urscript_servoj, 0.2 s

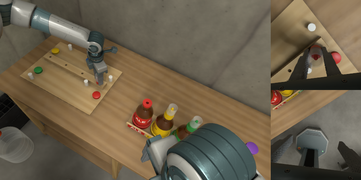R joints 104 18 -80 117 -71 97 -79, 442 -4 387, 0 0 -100, 0 -100 0, 128. L joints 64 83 -89 105 80 -67 33, 442 567 56, 0 0 -100, 16 -99 0, 34. Torso joints 794. Base. Camera 334 -5 848, 28 48 -83, 92 -37 10
servoj([1.8179, 0.3085, -1.3886, 2.0385, -1.2436, 1.6881, -1.3706]) # right
rq_move(0) # right
servoj([1.1121, 1.4540, -1.5481, 1.8383, 1.3941, -1.1670, 0.5777]) # left
rq_move(187) # left
set_torso([0.794])
set_base([0.000, 0.000, 0.0000])

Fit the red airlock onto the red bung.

servoj([1.8180, 0.3089, -1.3884, 2.0395, -1.2434, 1.6880, -1.3700]) # right
servoj([1.1419, 1.4763, -1.5182, 1.8655, 1.4163, -1.2227, 0.5735]) # left
rq_move(207) # left
set_base([0.000, 0.000, -0.0002])
